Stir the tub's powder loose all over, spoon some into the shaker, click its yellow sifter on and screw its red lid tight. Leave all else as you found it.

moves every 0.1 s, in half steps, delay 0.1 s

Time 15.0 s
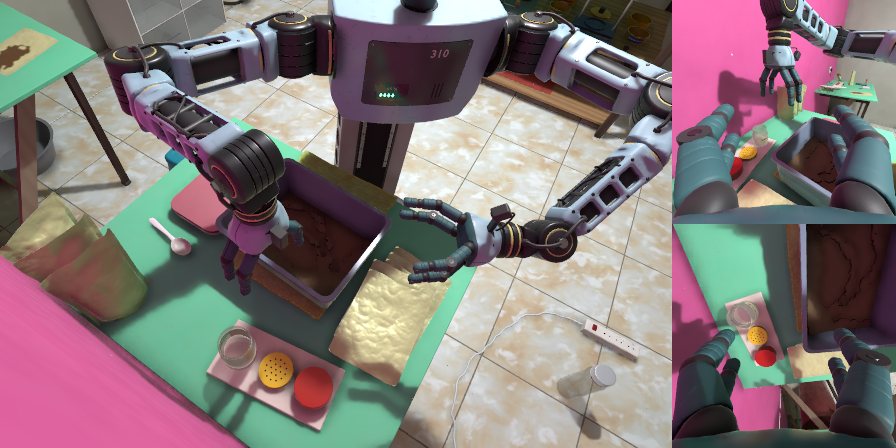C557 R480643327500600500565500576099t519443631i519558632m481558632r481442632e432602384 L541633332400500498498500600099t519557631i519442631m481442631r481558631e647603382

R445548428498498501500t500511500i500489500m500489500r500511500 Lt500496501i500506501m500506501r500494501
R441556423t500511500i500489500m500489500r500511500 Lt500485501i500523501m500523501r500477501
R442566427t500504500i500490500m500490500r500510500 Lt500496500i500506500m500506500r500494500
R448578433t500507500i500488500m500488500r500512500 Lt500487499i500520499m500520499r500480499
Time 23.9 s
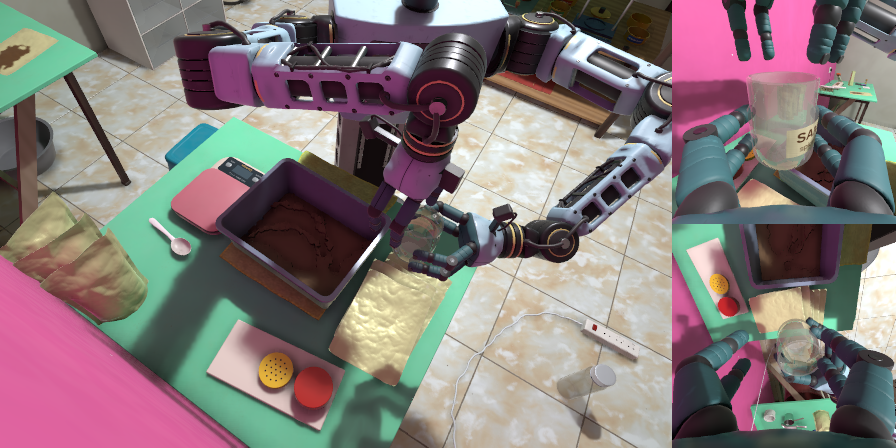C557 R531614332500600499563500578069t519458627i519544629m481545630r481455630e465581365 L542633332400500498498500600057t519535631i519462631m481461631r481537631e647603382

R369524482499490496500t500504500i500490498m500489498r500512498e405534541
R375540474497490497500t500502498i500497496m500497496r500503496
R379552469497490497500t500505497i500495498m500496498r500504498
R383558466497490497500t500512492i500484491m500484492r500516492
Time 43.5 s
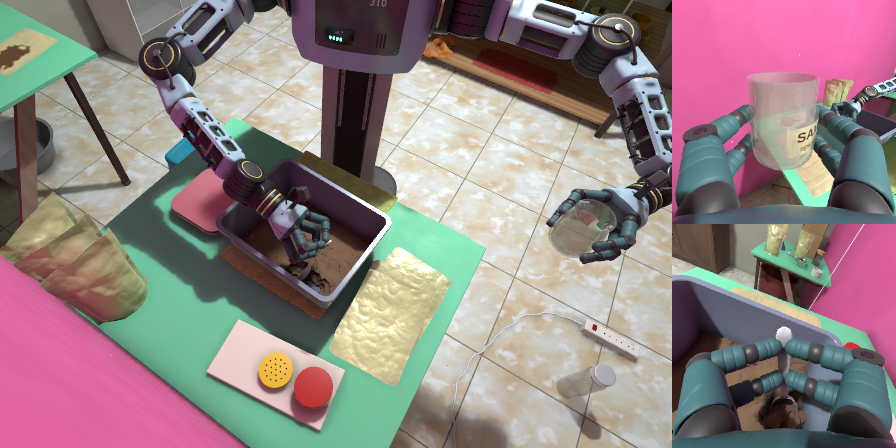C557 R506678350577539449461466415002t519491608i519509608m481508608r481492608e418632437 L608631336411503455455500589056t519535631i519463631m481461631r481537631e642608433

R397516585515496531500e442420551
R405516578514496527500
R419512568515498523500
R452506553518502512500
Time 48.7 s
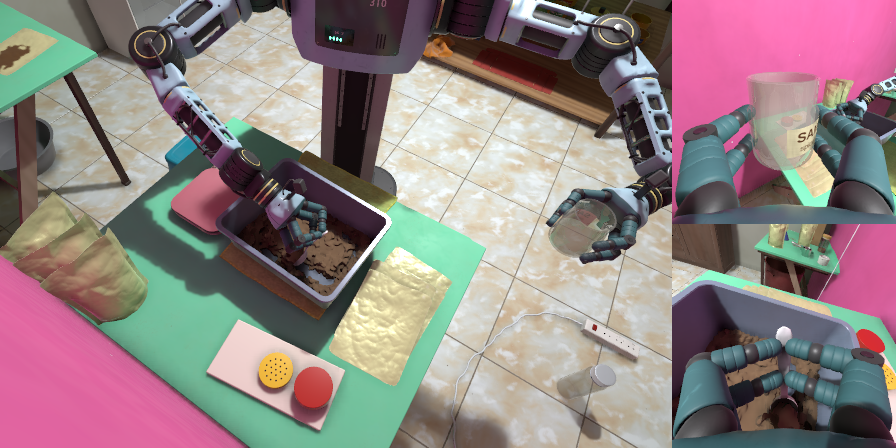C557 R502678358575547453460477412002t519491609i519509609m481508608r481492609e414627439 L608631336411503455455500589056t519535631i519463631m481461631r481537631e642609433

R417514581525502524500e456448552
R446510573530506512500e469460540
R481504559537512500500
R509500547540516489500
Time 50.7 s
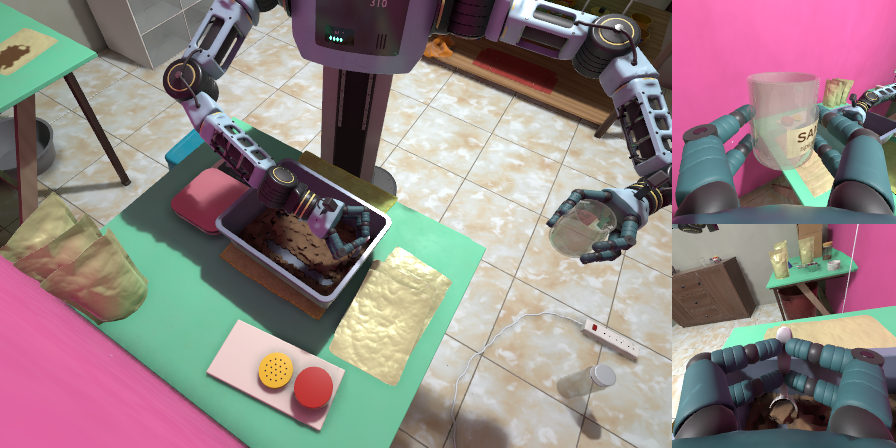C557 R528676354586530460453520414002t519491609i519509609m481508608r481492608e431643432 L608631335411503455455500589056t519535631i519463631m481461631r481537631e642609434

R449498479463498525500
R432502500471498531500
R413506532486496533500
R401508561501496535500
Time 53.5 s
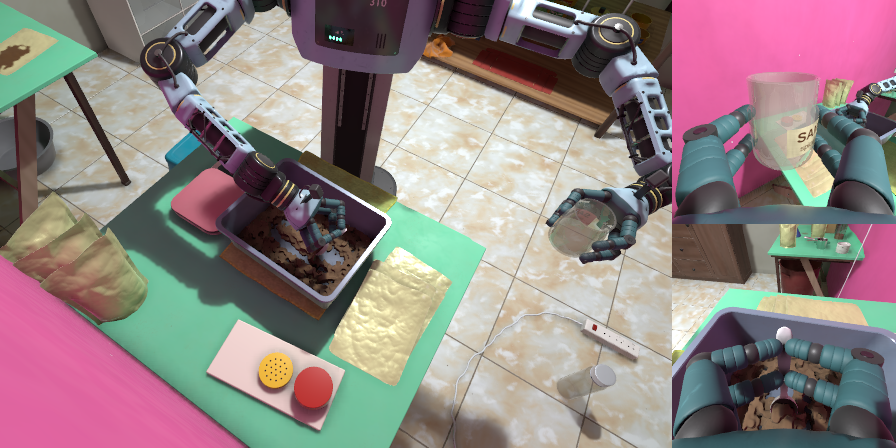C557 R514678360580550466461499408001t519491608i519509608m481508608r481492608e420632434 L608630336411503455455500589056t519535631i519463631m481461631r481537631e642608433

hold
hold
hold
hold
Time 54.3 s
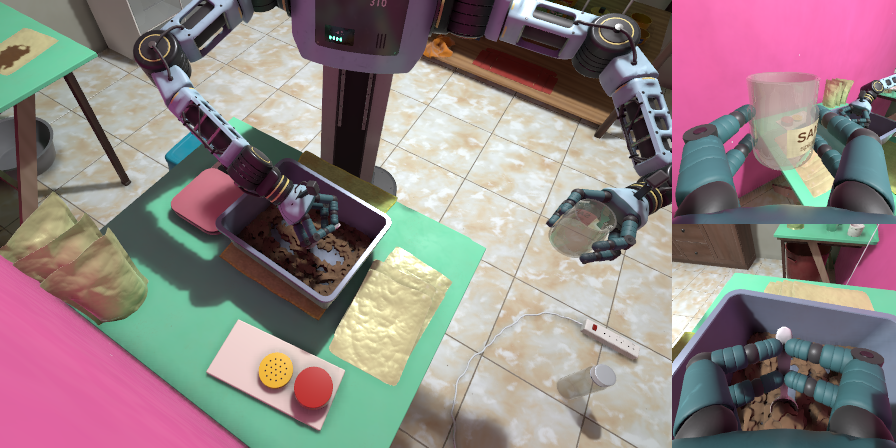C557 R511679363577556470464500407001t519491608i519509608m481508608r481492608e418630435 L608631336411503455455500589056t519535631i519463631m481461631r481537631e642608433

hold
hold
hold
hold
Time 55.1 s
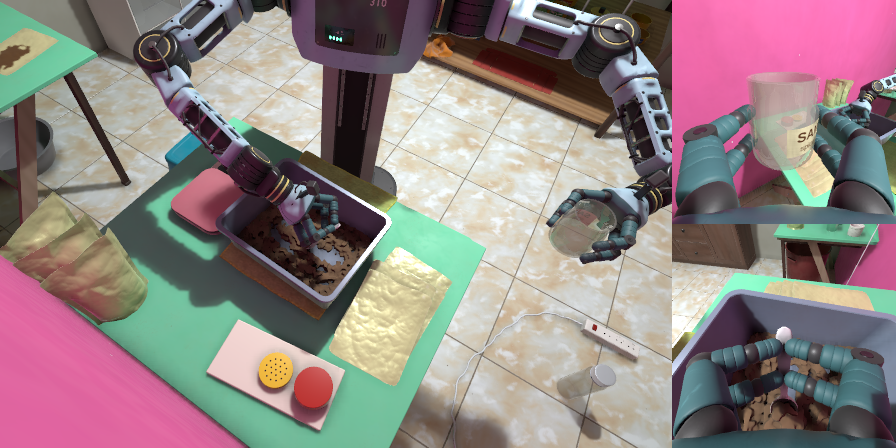C557 R511679363577556470464500407001t519491608i519509608m481508608r481492608e418630435 L608631336411503455455500589056t519535631i519463631m481461631r481537631e642608433

hold
hold
hold
hold
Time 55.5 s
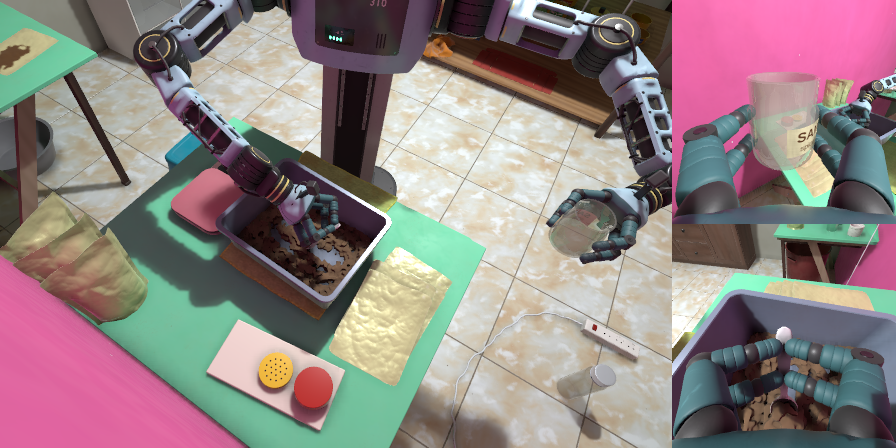C557 R511679363577556470464500407001t519491608i519509608m481508608r481492608e418630435 L608631336411503455455500589056t519535631i519463631m481461631r481537631e642608433

hold
hold
hold
hold
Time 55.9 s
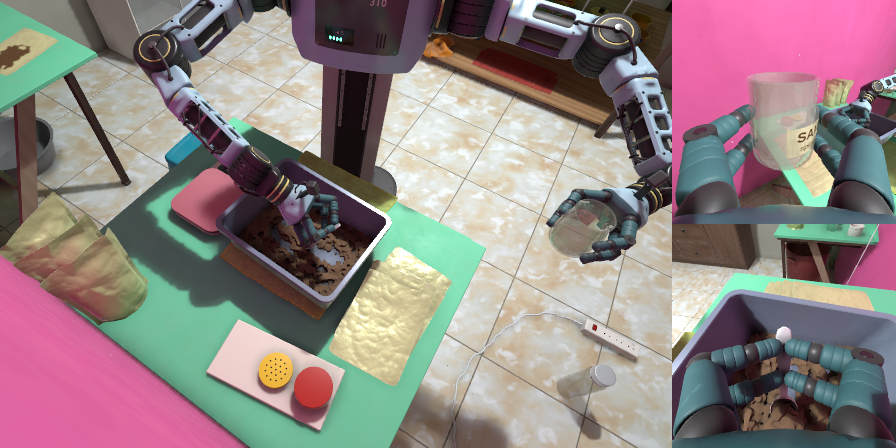C557 R511679363577556470464500407001t519491608i519509608m481508608r481492608e418630435 L608631336411503455455500589056t519535631i519463631m481461631r481537631e642608433

hold
hold
hold
hold
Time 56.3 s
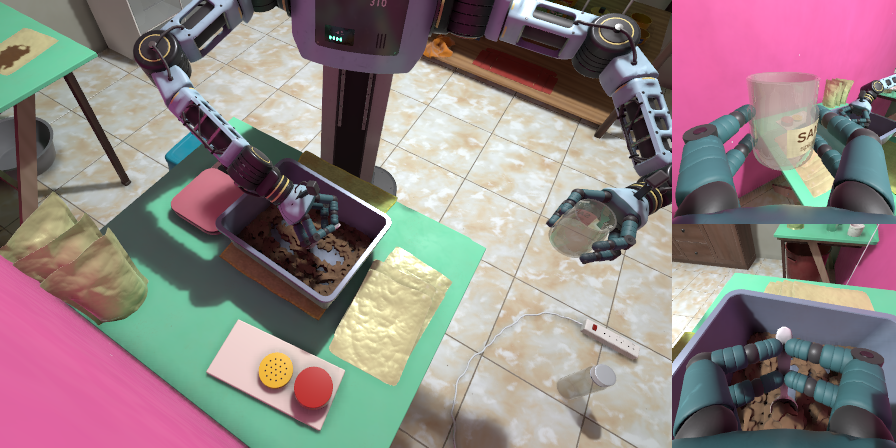C557 R511679363577556470464500407001t519491608i519509608m481508608r481492608e418630435 L608631336411503455455500589056t519535631i519463631m481461631r481537631e642608433

hold
hold
hold
hold
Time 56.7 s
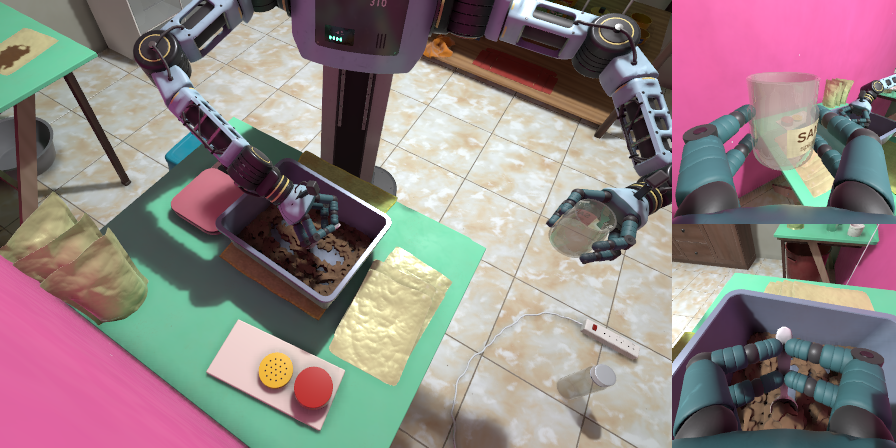C557 R511679363577556470464500407001t519491608i519509608m481508608r481492608e418630435 L608631336411503455455500589056t519535631i519463631m481461631r481537631e642608433

hold
hold
hold
hold
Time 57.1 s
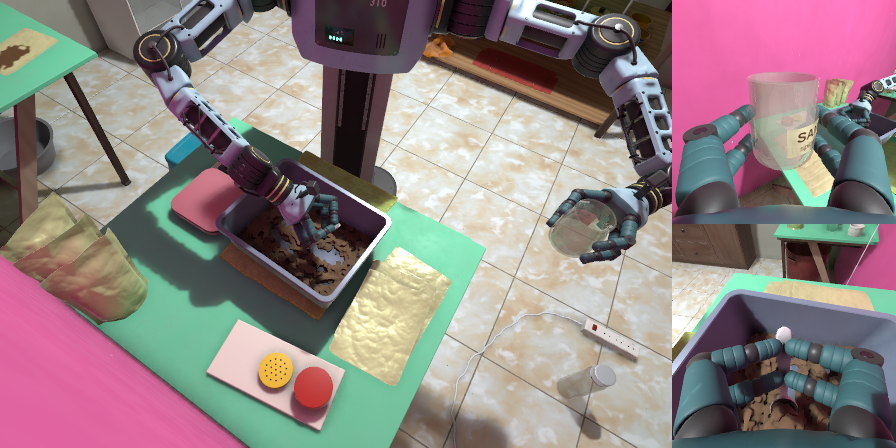C557 R511679363577556470464500407001t519491608i519509608m481508608r481492608e418630435 L608631336411503455455500589056t519535631i519463631m481461631r481537631e642608433

hold
hold
hold
hold
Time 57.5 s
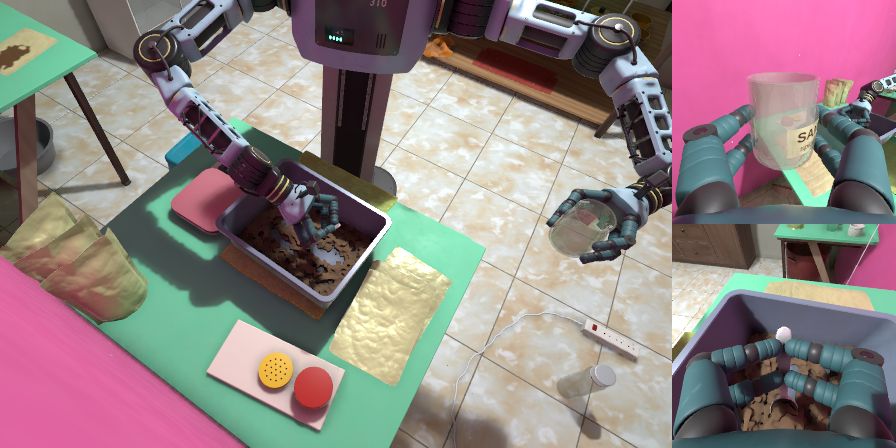C557 R511679363577556470464500407001t519491608i519509608m481508608r481492608e418630435 L608631336411503455455500589056t519535631i519463631m481461631r481537631e642608433

hold
hold
hold
hold
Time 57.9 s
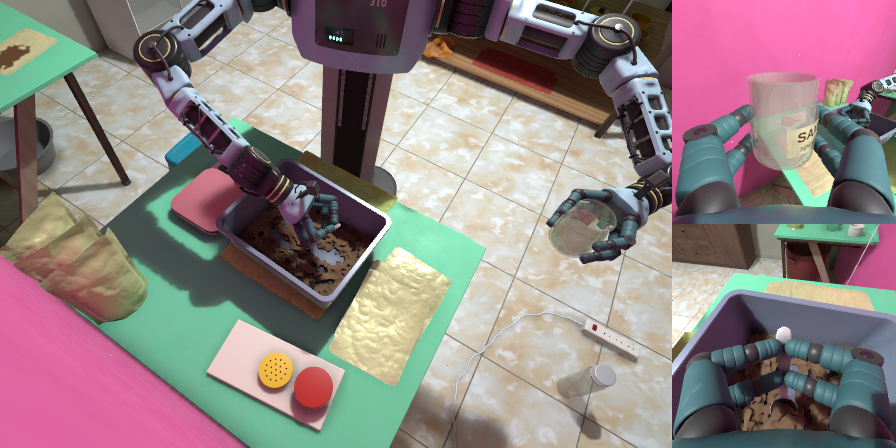C557 R511679363577556470464500407001t519491608i519509608m481508608r481492608e418630435 L608631336411503455455500589056t519535631i519463631m481461631r481537631e642608433

hold
hold
hold
hold
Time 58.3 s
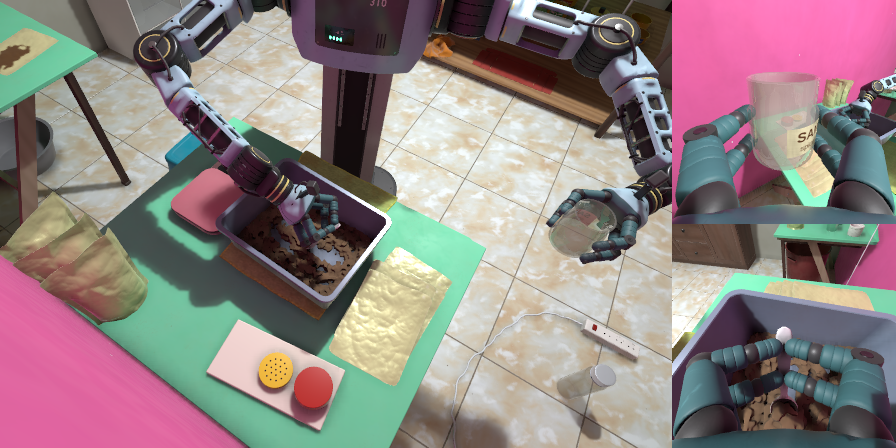C557 R511679363577556470464500407001t519491608i519509608m481508608r481492608e418630435 L608631336411503455455500589056t519535631i519463631m481461631r481537631e642608433

hold
hold
hold
hold
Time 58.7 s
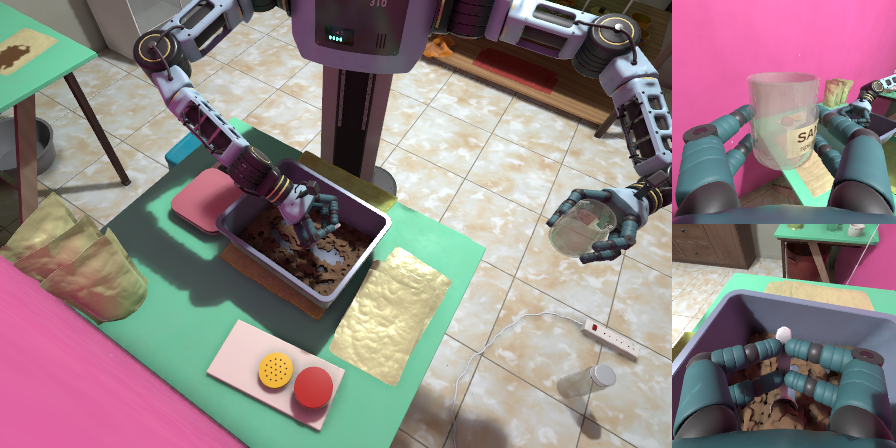C557 R511679363577556470464500407001t519491608i519509608m481508608r481492608e418630435 L608631336411503455455500589056t519535631i519463631m481461631r481537631e642608433

hold
hold
hold
hold
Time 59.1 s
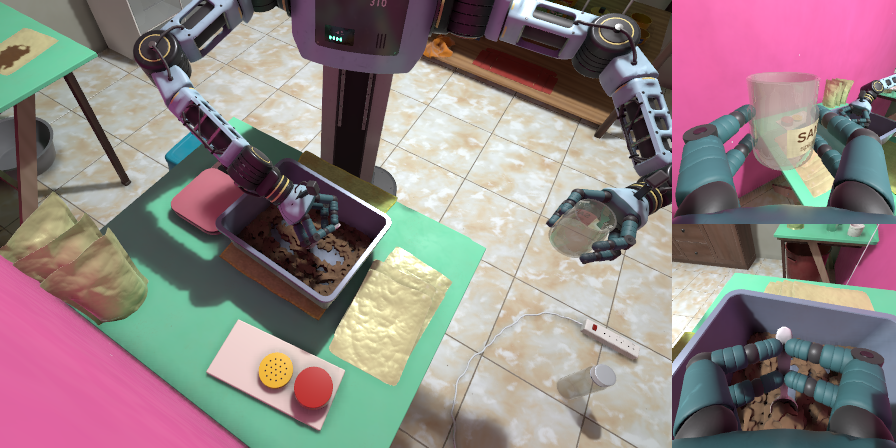C557 R511679363577556470464500407001t519491608i519509608m481508608r481492608e418630435 L608631336411503455455500589056t519535631i519463631m481461631r481537631e642608433

hold
hold
hold
hold
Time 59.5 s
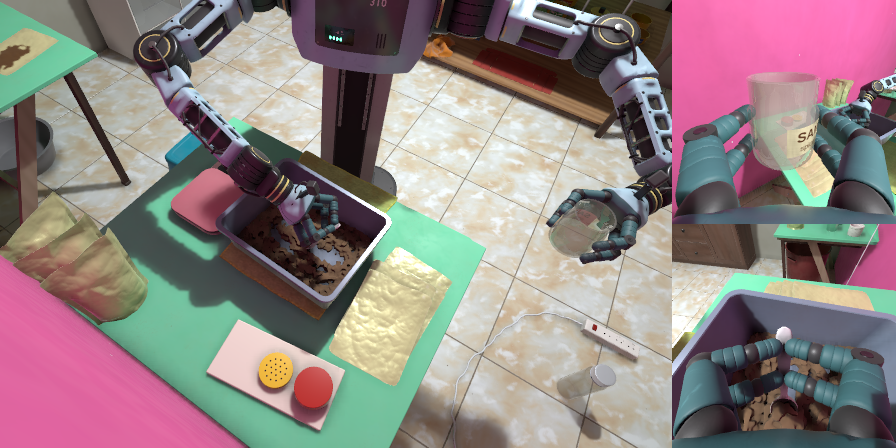C557 R511679363577556470464500407001t519491608i519509608m481508608r481492608e418630435 L608631336411503455455500589056t519535631i519463631m481461631r481537631e642608433

hold
hold
hold
hold
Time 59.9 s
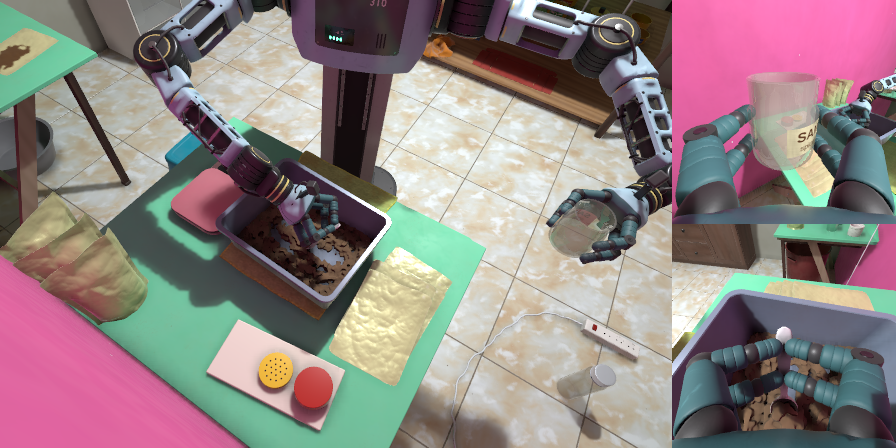C557 R511679363577556470464500407001t519491608i519509608m481508608r481492608e418630435 L608631336411503455455500589056t519535631i519463631m481461631r481537631e642608433

hold
hold
hold
hold
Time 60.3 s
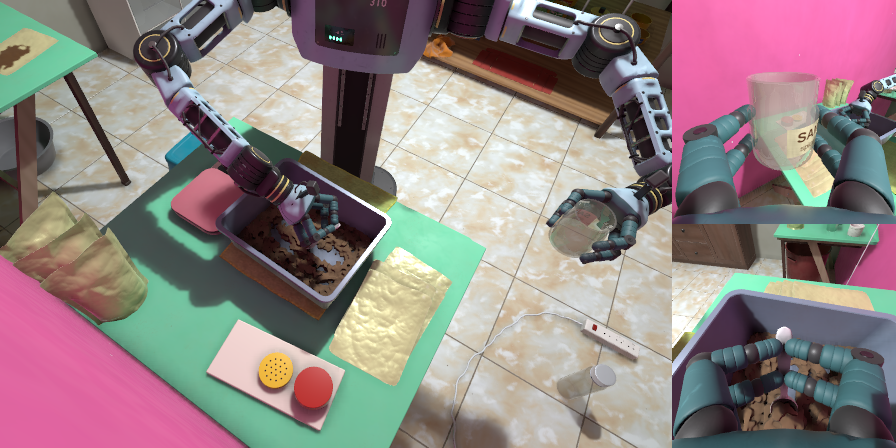C557 R511679363577556470464500407001t519491608i519509608m481508608r481492608e418630435 L608631336411503455455500589056t519535631i519463631m481461631r481537631e642608433

hold
hold
hold
hold
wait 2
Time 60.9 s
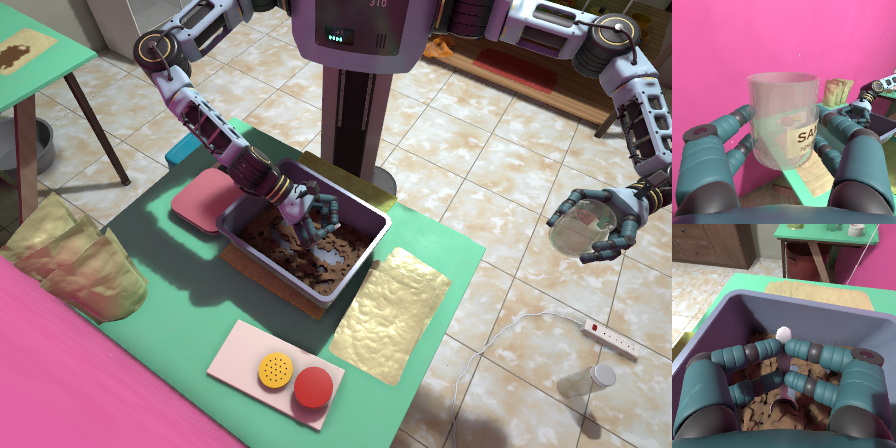C557 R511679363577556470464500407001t519491608i519509608m481508608r481492608e418630435 L608631336411503455455500589056t519535631i519463631m481461631r481537631e642608433

hold
hold
hold
hold
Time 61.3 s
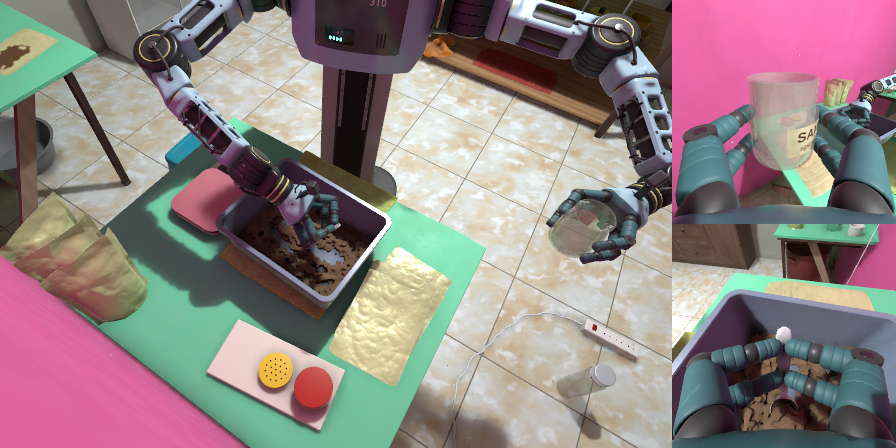C557 R511679363577556470464500407001t519491608i519509608m481508608r481492608e418630435 L608631336411503455455500589056t519535631i519463631m481461631r481537631e642608433

R495502505504502505500
R490506509506502513500
R482514517511504526500
R475522523516506535500e504440478
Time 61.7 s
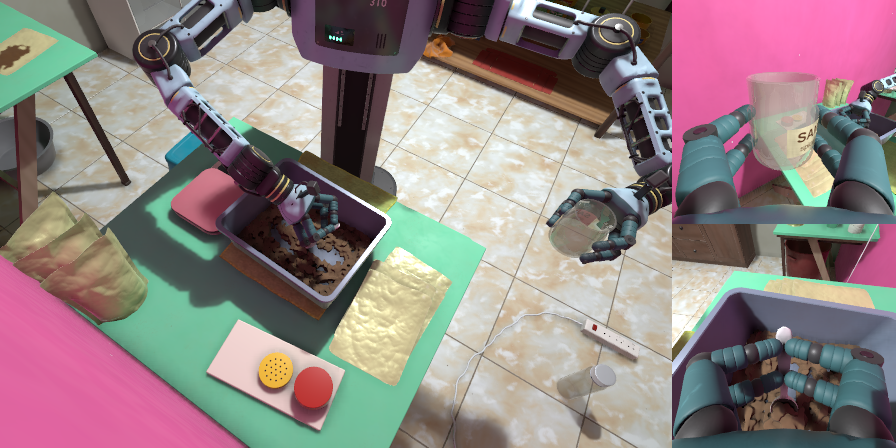C557 R510679363576558471464500407001t519491608i519509608m481508608r481492608e418628435 L608631336411503455455500589056t519535631i519463631m481461631r481537631e642608433

R467530530518508543500e506434478
R460534534519508547500e509436479
R452534536519508545500e506448486
R449532539518504543500
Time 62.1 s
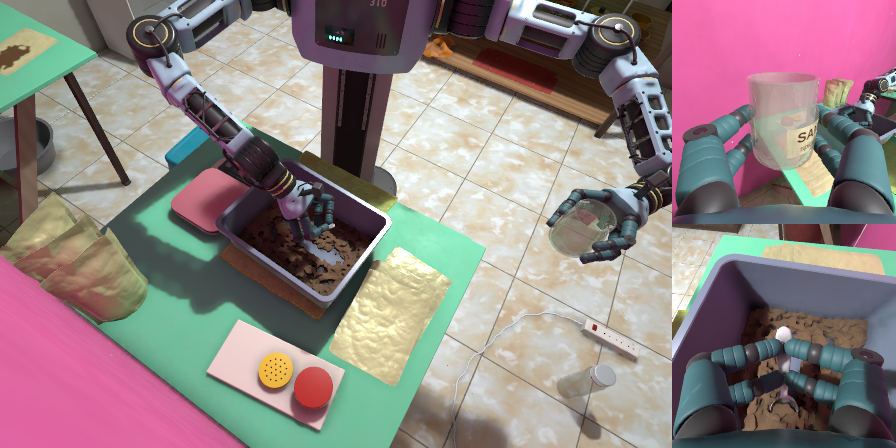C557 R506684367562574474460501408001t519491608i519509608m481508608r481492608e419619432 L608631336411503455455500589056t519535631i519463631m481461631r481537631e642608433

R449530539518502541500
R456526537518500541500
R474516526520500542500
R493504512520500544500
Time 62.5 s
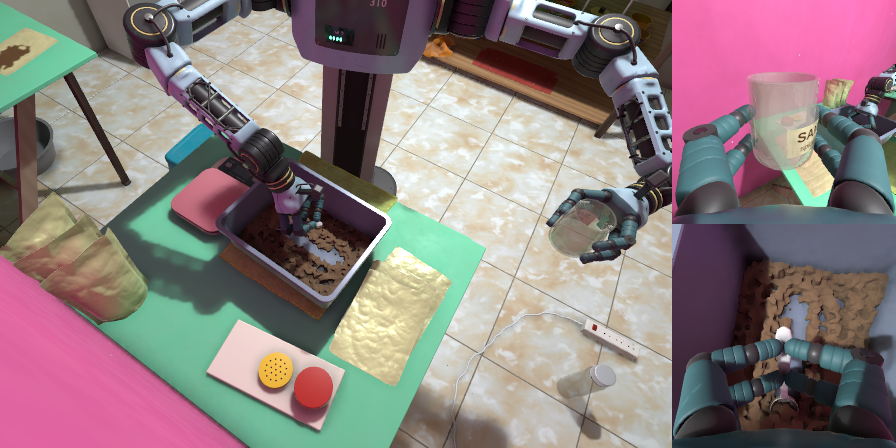C557 R497690373542589481459500409001t519491608i519508608m481508608r481492608e419613430 L608631336411503455455500589056t519535631i519463631m481461631r481537631e642608433

R510480497519500540500
R522452488515500531500
R528422482e550456472
R533402478502500506500e535450484 L495496504
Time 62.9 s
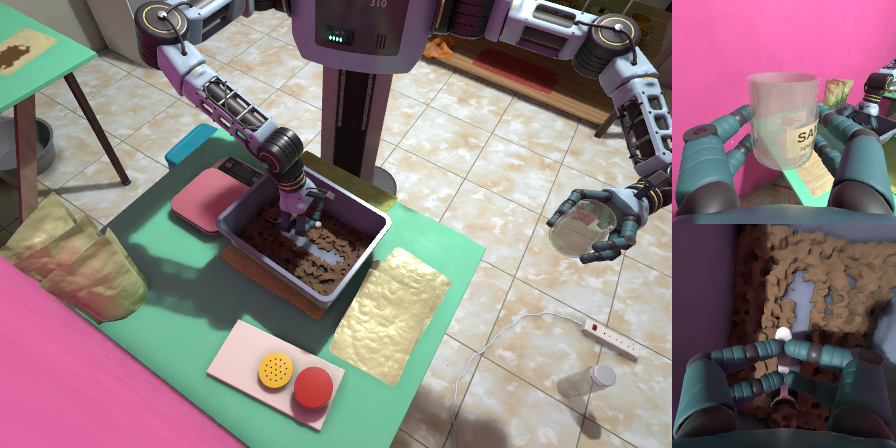C557 R497688374522597490459500409001t519492608i519508608m481508608r481492608e428609424 L608631335411503455455500589056t519535631i519463631m481461631r481537631e642608434

R533386476497500497500 L481496507
R532380474496500493500 L461496511500504500500
R526376472495502489500 L428496516499506498500
R520374467495504489500 L398494520499510498500
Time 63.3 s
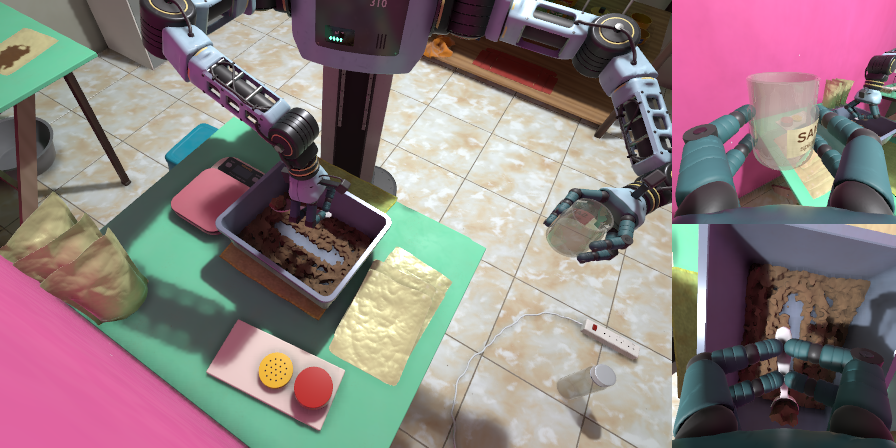C557 R502672370520597490458500409001t519492608i519508608m481508608r481492608e432601422 L606630336411503455455500589056t519535631i519463631m481461631r481537631e643609434

R511372466492504488500e507462504 L376494524499512498500
R507368465492504488500e510458506 L366492525501512498500
R505368465492504486500e510460506 L362494528501514498500
R505366465492506486500e514460505 L360494528501512498500
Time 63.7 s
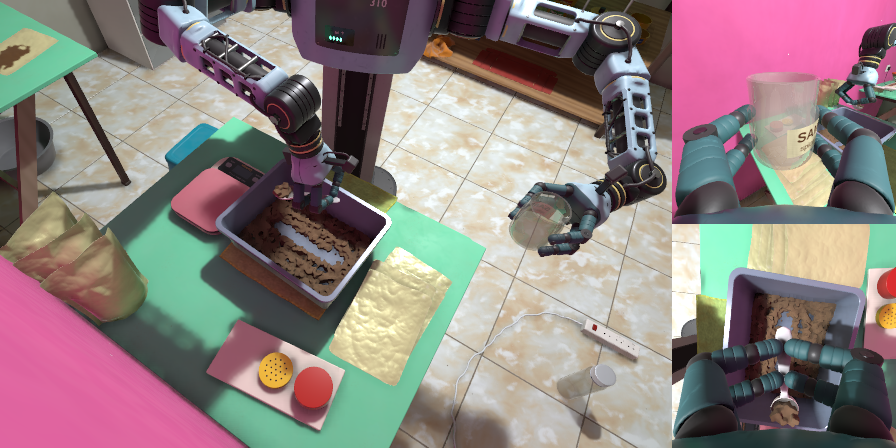C557 R505652364526596487457499410001t519492608i519508608m481508608r481492608e433595423 L588630339408504460460500592056t519535631i519463631m481461631r481537631e643608435

R505366465492506486500e519462503 L360494528499514498500
R505366465492506488500e525462501 L360494526499514498500e477482463
R503368466492506488500e529464500 L362494526499514498500e471482456
R501368466492506488500e535464499 L362494526499512498500e468482451
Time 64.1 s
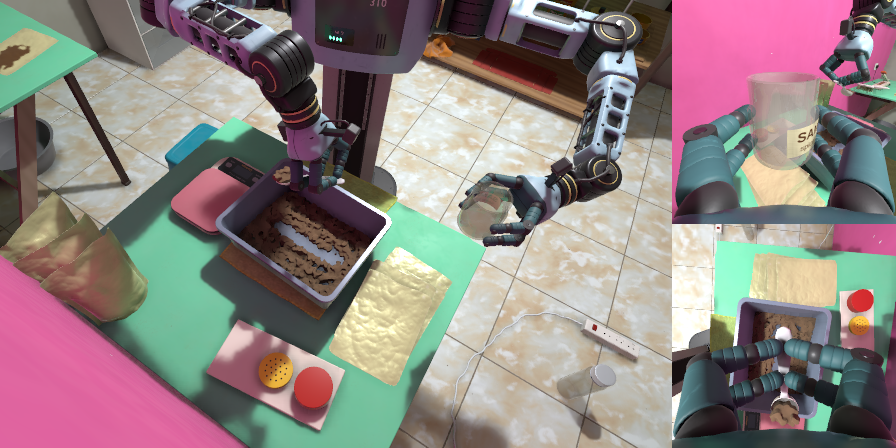C557 R506631358533593482454499411001t519492608i519508608m481508608r481492608e436588424 L567629343406505466466500594056t519535631i519463631m481461631r481537631e641607432

R501368466492506486500e541464499 L360496528501512498500
R503368466490506486500e548464499 L360496528501512498500
R507370467489506484500e555464497 L360494528501514498500
R511378466489506482500e558468499 L360494528499512498500
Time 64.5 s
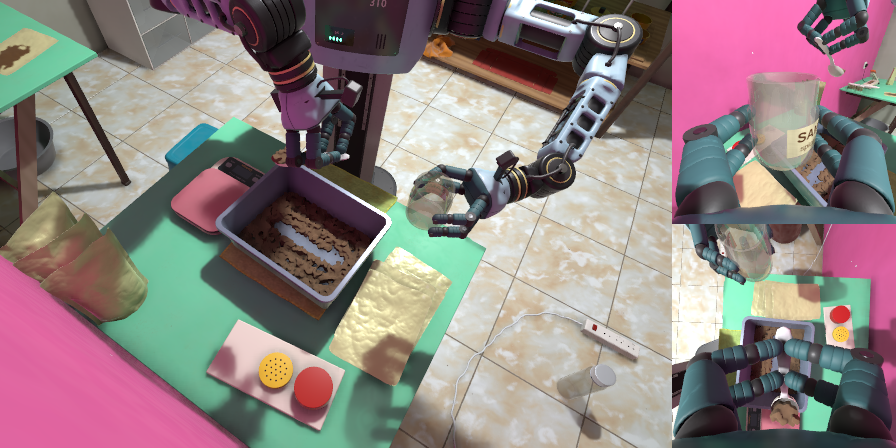C557 R507610352539589478451500413001t519492608i519508608m481508608r481492608e442582424 L545629346404506473473500596056t519535631i519463631m481461631r481537631e636604424

R523398464485510475500 L360494528499512498500
R535420463481512470500 L360496528499512498500
R537446469481514470500 L362494526499512498500
R531466477485510475500 L366496525500512500500
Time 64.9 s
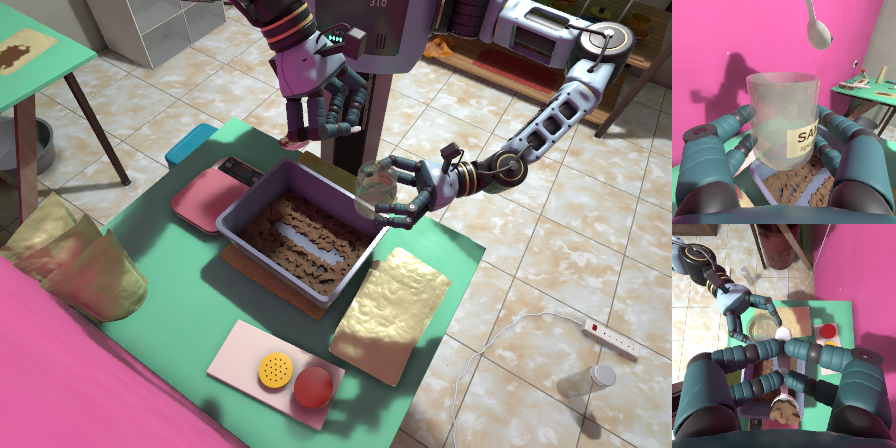C557 R510592346548583470447500415001t519492608i519508608m481508608r481492608e449578423 L523628350402507480480500598056t519535631i519463631m481461631r481537631e628603415

R520482488489508484500 L387496521500510500500
L414496518500508500500
L449496512
hold
